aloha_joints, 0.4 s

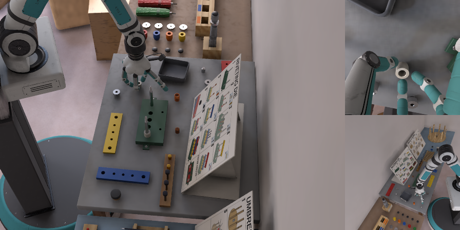R joints 4 29 131 0 20 145, 438 -27 23, -1 0 -100, -86 -51 0, 33, tips 0 -25 146, 113 -37 129, 15 20 147, -15 20 147, -113 -37 129. Torso joints 686. Base. Camera 191 -1216 1346, 19 59 -79, 95 -31 0
[0.075, 0.509, 2.290, 0.002, 0.348, 2.528, 0.21, 0.000, -0.025, 0.146, 0.113, -0.037, 0.129, 0.015, 0.020, 0.147, -0.015, 0.020, 0.147, -0.113, -0.037, 0.129, 0.686, 0.000, 0.000, 0.000]

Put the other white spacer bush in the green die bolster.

[0.075, 0.511, 2.289, 0.003, 0.343, 2.527, 0.15, 0.000, -0.020, 0.147, 0.112, -0.037, 0.129, 0.011, 0.016, 0.147, -0.012, 0.016, 0.147, -0.112, -0.037, 0.129, 0.686, 0.000, 0.000, 0.000]
